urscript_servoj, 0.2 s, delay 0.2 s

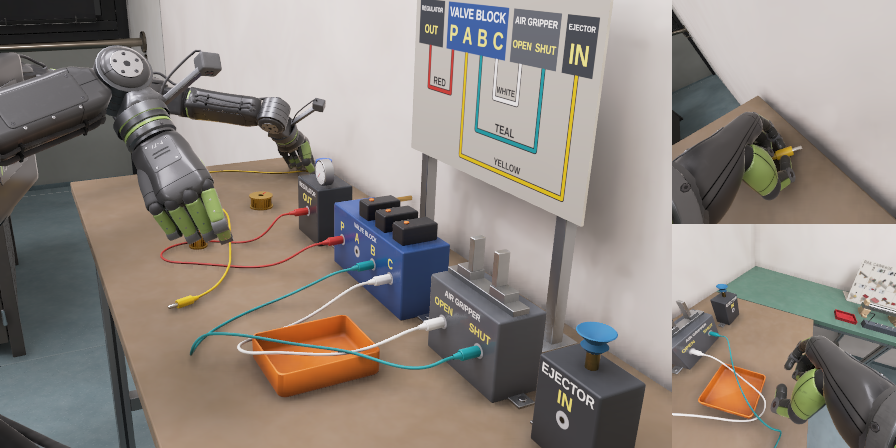R joints 126 79 -109 120 -120 99 -59, 453 -434 195, 41 8 -91, 19 -98 0, 13, tips 17 27 106, 17 67 108, 7 43 74, -10 40 66, -21 39 60. L joints 74 44 -80 63 37 -76 121, 660 446 -1, 42 -3 -91, -7 -100 0, 2, tips 18 -34 106, 18 -57 108, 7 -44 65, -10 -41 58, -21 -40 52. Torso joints 379. Base. Camera 471 -1218 508, 13 92 -36, 99 -14 0
servoj([2.1960, 1.3701, -1.9052, 2.0985, -2.0975, 1.7193, -1.0210]) # right
rq_move(222) # right
set_thumb([0.017, 0.027, 0.106]) # right
set_index([0.017, 0.067, 0.108]) # right
set_middle([0.007, 0.043, 0.074]) # right
set_ring([-0.010, 0.040, 0.066]) # right
set_little([-0.021, 0.039, 0.060]) # right
servoj([1.2943, 0.7658, -1.3939, 1.1050, 0.6422, -1.3207, 2.1172]) # left
rq_move(250) # left
set_thumb([0.018, -0.034, 0.106]) # left
set_index([0.018, -0.057, 0.108]) # left
set_middle([0.007, -0.044, 0.065]) # left
set_ring([-0.010, -0.041, 0.058]) # left
set_little([-0.021, -0.040, 0.052]) # left
set_torso([0.379])
set_base([0.000, 0.000, 0.0000])

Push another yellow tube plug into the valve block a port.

servoj([2.1933, 1.3713, -1.9071, 2.1002, -2.1002, 1.7168, -1.0185]) # right
set_index([0.017, 0.067, 0.107]) # right
servoj([1.3585, 0.7847, -1.3945, 1.1379, 0.6744, -1.3754, 2.0820]) # left
rq_move(255) # left
set_thumb([0.018, -0.039, 0.104]) # left
set_index([0.019, -0.052, 0.105]) # left
set_middle([0.007, -0.045, 0.063]) # left
set_ring([-0.011, -0.042, 0.056]) # left
set_little([-0.021, -0.041, 0.051]) # left
set_torso([0.381])
set_base([0.000, 0.000, -0.0001])
